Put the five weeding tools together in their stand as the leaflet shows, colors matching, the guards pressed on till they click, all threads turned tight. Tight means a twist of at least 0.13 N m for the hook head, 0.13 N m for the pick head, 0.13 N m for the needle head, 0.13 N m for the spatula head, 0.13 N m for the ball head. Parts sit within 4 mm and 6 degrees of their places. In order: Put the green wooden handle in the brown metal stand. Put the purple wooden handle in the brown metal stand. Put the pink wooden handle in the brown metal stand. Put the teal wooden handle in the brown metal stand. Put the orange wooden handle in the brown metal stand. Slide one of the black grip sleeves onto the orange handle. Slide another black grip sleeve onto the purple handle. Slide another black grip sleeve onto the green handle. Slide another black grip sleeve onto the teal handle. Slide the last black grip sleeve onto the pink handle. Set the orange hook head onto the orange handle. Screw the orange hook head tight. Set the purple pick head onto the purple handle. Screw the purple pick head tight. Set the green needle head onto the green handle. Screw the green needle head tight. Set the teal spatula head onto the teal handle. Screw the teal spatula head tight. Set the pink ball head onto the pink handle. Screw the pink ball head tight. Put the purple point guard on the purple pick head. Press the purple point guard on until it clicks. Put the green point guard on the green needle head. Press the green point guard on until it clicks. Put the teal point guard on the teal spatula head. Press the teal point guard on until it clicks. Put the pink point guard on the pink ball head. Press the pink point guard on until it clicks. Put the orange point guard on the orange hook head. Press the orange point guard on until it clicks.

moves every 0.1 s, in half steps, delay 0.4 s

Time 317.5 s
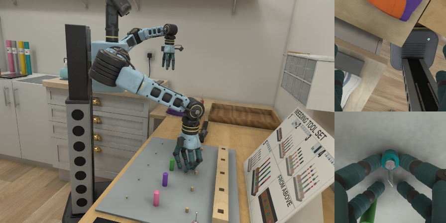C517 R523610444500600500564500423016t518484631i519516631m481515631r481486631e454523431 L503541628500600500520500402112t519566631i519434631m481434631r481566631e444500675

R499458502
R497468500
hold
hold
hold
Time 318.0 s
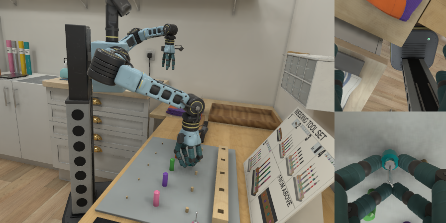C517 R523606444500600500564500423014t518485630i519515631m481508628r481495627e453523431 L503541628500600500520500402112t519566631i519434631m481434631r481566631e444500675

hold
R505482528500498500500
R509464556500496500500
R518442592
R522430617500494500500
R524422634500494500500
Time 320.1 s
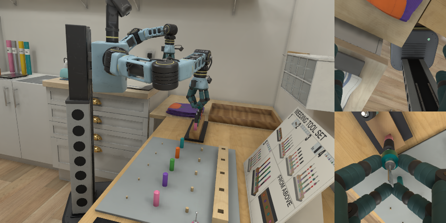C517 R538571519499600499572500431014t518485630i519515631m481508628r481495627e499529455 L503541628500600500520500402112t519566631i519434631m481434631r481566631e444500675

hold
hold
hold
hold
R498500499
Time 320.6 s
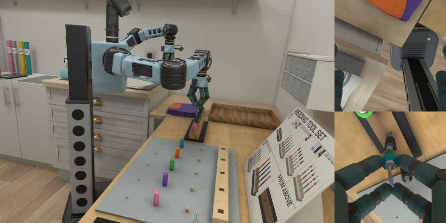C517 R540572530500600500573500432014t518485630i519515631m481508628r481495627e505530463 L503541628500600500520500402112t519566631i519434631m481434631r481566631e444500675

R500500497
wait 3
R497512498
R497524498
R497530498
R498528499
R498522499
R498518499
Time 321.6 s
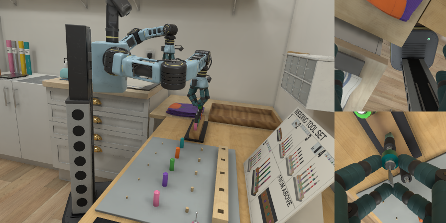C517 R540573530500600500573500432014t518485630i519515631m481508628r481495627e505530463 L503541628500600500520500402112t519566631i519434631m481434631r481566631e444500675

R498512499
hold
hold
hold
R494500505500542500500e504494505
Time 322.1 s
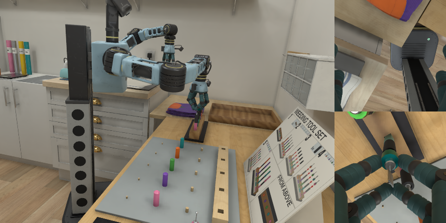C517 R540578529500600500573500432014t518485630i519515631m481508628r481495627e505532462 L503541628500600500520500402112t519566631i519434631m481434631r481566631e444500675

R492500511500584500500
R490500517500618500500
R490500517500626500500
R492500514500596500500
R494502508500558500500t500505499i500489496m500497499r500502499
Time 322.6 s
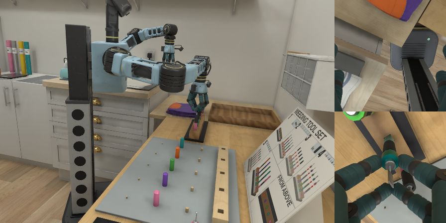C517 R540579530500600500567500426014t518485630i519515631m481508628r481495627e505532462 L503541628500600500520500402112t519566631i519434631m481434631r481566631e444500675

R498500503500528500500t500502500i500496499m500499500r500501500
R499500502500514500500t500499500i500501500m500501500r500499500
Rt500497500i500504500m500503500r500497500
Rt500496500i500504500m500504500r500496500
R498500499
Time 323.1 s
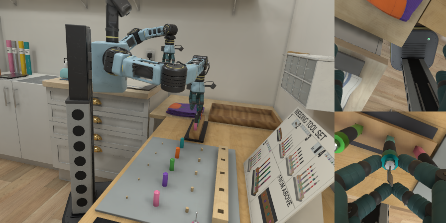C517 R539579533500600500508500400014t518485630i519515631m481508628r481495627e506533464 L503541628500600500520500402112t519566631i519434631m481434631r481566631e444500675

Rt500499500i500502500m500505501r500492501
Ri500502500m500506502r500491502
Rm500506502r500491502
R498500499500494500500t500499500m500505502r500494502
R500500493500454500500
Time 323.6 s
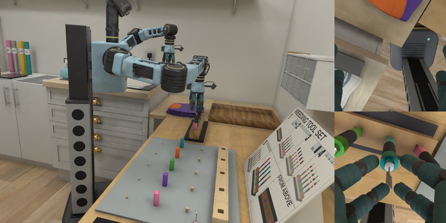C517 R539579533500600500504500400023t518480631i519519631m481512628r481491628e506533464 L503541628500600500520500402112t519566631i519434631m481434631r481566631e444500675

R501500486500406500500m500502501r500497501
R505498479501368498500e492494487
R510498480501350498500m500501500e494488488
R516498482500344500500
R518500486500342500500
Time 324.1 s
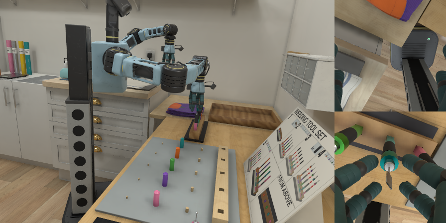C517 R539579532500600500515500401025t518479631i519521631m481519631r481481630e506533464 L503541628500600500520500402112t519566631i519434631m481434631r481566631e444500675

R520498490500342500500
R521498495500342500500
R523498499500342500500
R522500504500342500500e512494518
R520500510500342500500e512492518
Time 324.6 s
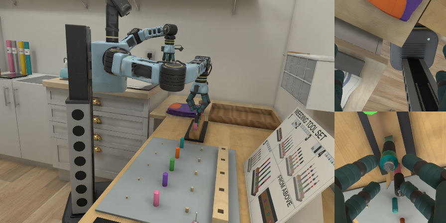C517 R542579529500600500591500459025t518479631i519521631m481520631r481480631e505532462 L503541628500600500520500402112t519566631i519434631m481434631r481566631e444500675

R515500513500350500500t500504500i500495500m500495500r500504500
R510498510500392500500
R504498505500442500500t500504500i500495500r500504500
Rt501500500i500499500m500499500r500501500
R498500499501504498500t500503499i500494498m500495498r500505498
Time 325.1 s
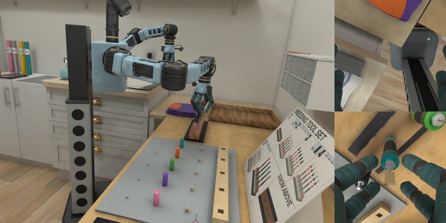C517 R546579529500600500580500560025t518479631i519521631m481520631r481480631e506531464 L503541628500600500520500402112t519566631i519434631m481434631r481566631e444500675

R494500495501546498500t500506498i500489496m500490497r500510497
R488500489500592500500t500509497i500487495m500488495r500512496
R482498487500628500500
R478498486500646500500i500487495m500494498e492498487
R474498491500652500500m500496499
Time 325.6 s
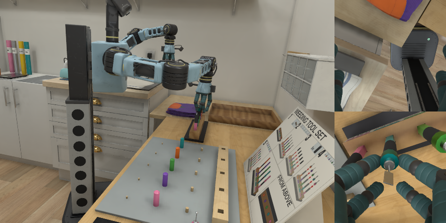C517 R547579530500600500556500583016t519483631i519515631m481514630r481485630e507531466 L503541628500600500520500402112t519566631i519434631m481434631r481566631e444500675

R474498496500654500500
R473498503500654500500
R475498507500654500500
R479498512500654500500e502504504
R481500516500654500500e506498509
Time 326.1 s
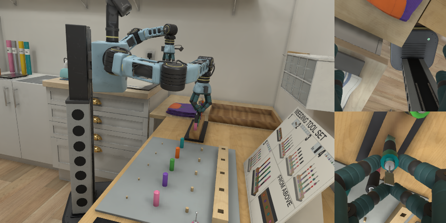C517 R544579528500600500599500512014t518485630i519514631m481506628r481493628e505531463 L503541628500600500520500402112t519566631i519434631m481434631r481566631e444500675

R484500518500654500500
R489500519500646500500
R492498514500608500500
R496498509500564500500t500506498i500490497m500497499r500503499
R496498505500530500500t500502500i500497499m500499500r500501500
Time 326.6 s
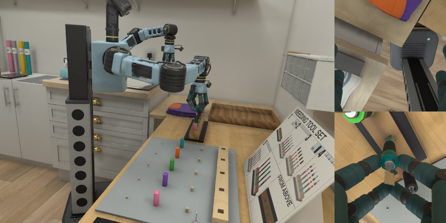C517 R540579530500600500561500421014t518485630i519514631m481506628r481493628e505532462 L503541628500600500520500402112t519566631i519434631m481434631r481566631e444500675

R497500500500508500500t500499500i500501500m500501500r500499500
R500500493500462500500t500497500i500503500m500503500r500497500
R503500485500412500500t500496500i500504500m500504500r500496500
R507498480500370500500
R511498478500350500500t500499500m500507501r500494501e494492488
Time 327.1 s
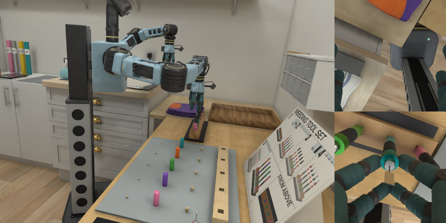C517 R539579533500600500507500400015t518484631i519515631m481506628r481492628e506532464 L503541628500600500520500402112t519566631i519434631m481434631r481566631e444500675

R514498481500344500500i500502500m500509502r500493502
R516498484500342500500m500508502r500493502
R520500490500342500500t500499500m500506502r500495502
R521500495502342501500r500496501
R523500499500342500500e507492510
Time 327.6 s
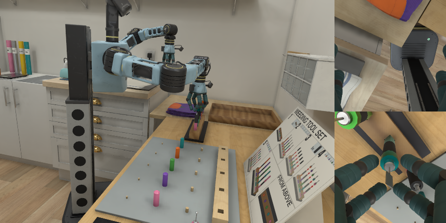C517 R540579530500600500566500425023t518480631i519519631m481512629r481487629e505532463 L503541628500600500520500402112t519566631i519434631m481434631r481566631e444500675

R521498505500342500500
R520498510500342500500m500501500
R517498514500350500500t500504500i500495500m500496500r500504500
R510500510500392500500
R504500505501442498500t500504500i500495500m500496500r500504500
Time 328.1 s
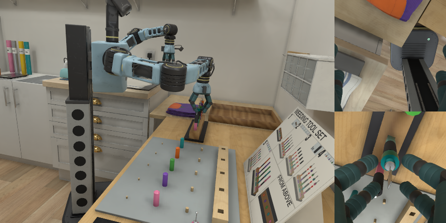C517 R544579529500600500598500522025t518479631i519520631m481519631r481480631e505532463 L503541628500600500520500402112t519566631i519434631m481434631r481566631e444500675

Ri500499500m500499500
R498498499500504500500t500503499i500495498m500495498r500505498
R495498494500546500500t500505498i500490496m500491497r500509497
R488498489500592500500t500507498i500486495m500488496r500511496
R482500487500628500500t500507498i500488496e490498483
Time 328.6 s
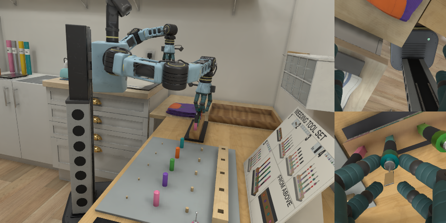C517 R547579530500600500555500584017t518483631i519516631m481516631r481484631e507531466 L503541628500600500520500402112t519566631i519434631m481434631r481566631e444500675

R477500488500646500500t500508498i500487496m500494498r500506498
R474498491500652500500
R475500497500654500500t500508497i500487495
R474500501500654500500t500507497i500488495m500497499r500503499
R475500507500654500500m500498499r500502499e500500500
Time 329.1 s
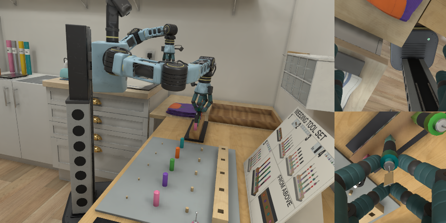C517 R546579529500600500586500551014t518484630i519514631m481506628r481493628e506532464 L503541628500600500520500402112t519566631i519434631m481434631r481566631e444500675

R477500511500654500500t500506498i500489496r500501499
R479498515500654500500r500502499
R484498518500654500500t500507498i500488496m500497499r500503499
R489498519500646500500i500488495
R492500514500608500500
